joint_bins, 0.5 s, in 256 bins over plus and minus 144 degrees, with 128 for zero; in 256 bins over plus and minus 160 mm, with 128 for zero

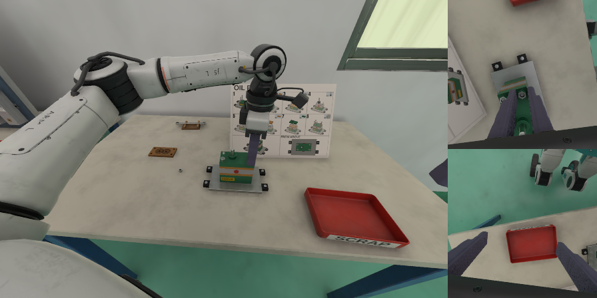R joints 145 47 -116 96 -52 103 -135, 400 -259 273, 0 1 -100, 0 100 1, 128. L joints 105 23 -92 83 -77 95 -19, 498 94 121, 0 0 -100, -98 -18 0, 21. Torso joints 298. Base. Head 24 38. Camera 149 35 429, 72 32 -62, 40 -92 0

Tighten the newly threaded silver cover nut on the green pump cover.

128 128 128 128 128 128 128 255 130 128 124 128 131 126 183 42 128 128 128 128 128 128
